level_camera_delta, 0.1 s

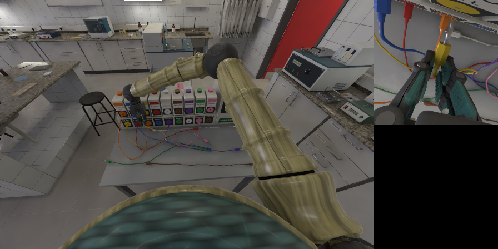R -297 611 589, 0 100 6, 100 0 6, 14. Camera 778, 0 74 67, 100 0 0

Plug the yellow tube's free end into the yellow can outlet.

R500500502500500501486
